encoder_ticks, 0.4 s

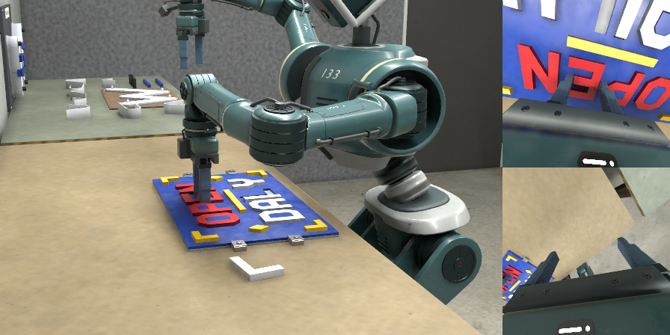R joints 21 121 -3 100 -57 103 -142, 301 -474 230, 0 0 -100, -51 -86 0, 110. L joints 88 28 -83 110 -90 97 81, 395 68 23, 0 0 -100, 1 100 0, 49. Torso joints 248. Base. Camera 670 1396 422, -27 -93 -25, -96 27 0
2287,3425,2016,3190,1398,3222,433,110,3050,2371,1108,3303,1030,3150,2974,49,248,0,0,2048

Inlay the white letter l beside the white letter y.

2287,3425,2016,3189,1398,3223,433,110,3059,2370,1115,3303,1040,3157,2976,59,248,0,0,2048
